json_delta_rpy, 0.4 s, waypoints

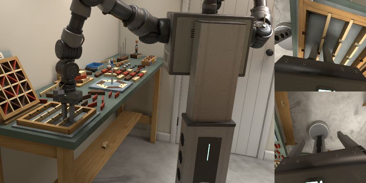R 367 -120 303, 0 0 -100, 0 -100 0, 110. L -146 607 28, 0 1 -100, 36 93 1, 20. Base. Camera -1253 426 505, 95 -9 -30, -8 -100 5

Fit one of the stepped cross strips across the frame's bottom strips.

{"right": {"position": {"x": 0.3, "y": 0.1, "z": 0.0}}, "left": {"position": {"x": 46.5, "y": 19.4, "z": 37.7}, "rotation": {"roll": -0.1, "pitch": 0.1, "yaw": 0.5}}, "base": {"forward": -0.2, "left": 0.0, "turn_left": 0.0}}
